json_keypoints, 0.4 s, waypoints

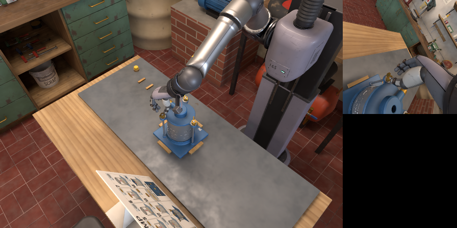R 583 -168 1056, 0 0 -100, 37 -93 0, 16, tips 12 25 105, 20 54 105, 5 54 105, -8 34 55. Base. Camera 937 292 1755, -41 -47 -78, -73 68 -3
{"arm": {"points": [582.8, -167.9, 1175.5, 576.0, -151.3, 1055.4, 589.5, -185.2, 1055.6], "thumb": [12.5, 24.8, 104.6], "index": [19.8, 53.8, 105.3], "middle": [4.9, 54.0, 105.4], "ring": [-8.3, 33.7, 55.3]}, "base": [0.0, 0.0, 0.000]}

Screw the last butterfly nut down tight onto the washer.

{"arm": {"points": [579.3, -166.7, 1174.9, 561.4, -162.9, 1054.9, 596.9, -169.6, 1054.8], "thumb": [12.8, 25.1, 104.6], "index": [19.7, 53.2, 105.5], "middle": [4.9, 54.0, 105.3], "ring": [-8.3, 33.9, 54.9]}, "base": [0.0, -0.1, 0.000]}
